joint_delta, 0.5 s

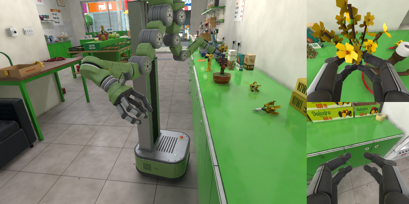R joints 101 48 -13 72 100 -128 55, 172 -773 239, 79 -10 -60, -11 -99 3, 30, tips 18 -23 147, 18 22 147, -18 23 146, -18 -23 146. L joints 65 -18 45 84 73 -89 58, 438 552 231, 84 15 -52, 13 -99 -8, 3, tips 20 7 143, 18 -11 145, -18 -5 145, -18 4 144. Torso joints 702. Base. Camera 397 -1281 523, -32 86 -39, 94 32 -5

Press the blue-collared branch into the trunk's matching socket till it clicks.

R498492504518506491517501t500501499i500500500m500500500r500500500 L494510481477486512488497t499464470i500553448m500550445r500450447 T498 B500500500
